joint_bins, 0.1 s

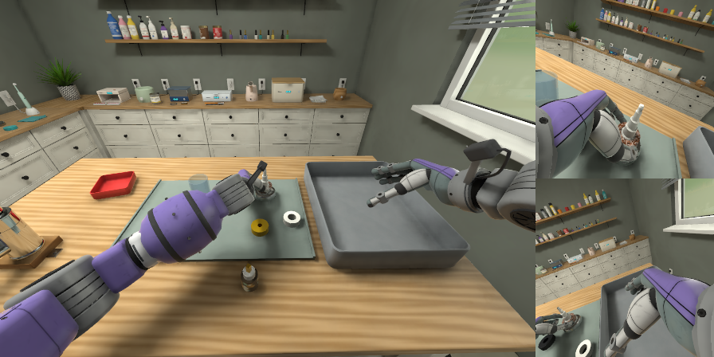R joints 63 80 -34 129 52 -45 102, 521 -228 174, 36 68 -64, 88 -47 0, 96, tips 15 -12 123, 21 106 124, 4 106 125, -12 107 122. L joints 78 23 -58 90 8 -62 118, 681 22 50, 49 -59 -64, -77 -64 0, 30, tips 16 -15 124, 15 -74 126, 7 -45 62, -10 -43 56. Torso joints 417. Base. Head 1 35. Camera 179 1 435, 81 1 -58, 1 -100 0

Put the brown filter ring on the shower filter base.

128 128 128 128 128 128 128 255 128 128 128 128 128 128 128 128 128 128 128 128 127 136 130 139 133 125 126 86 128 129 128 128 128 128 128 128 128 128 128 128 128 128 128 128 128 128
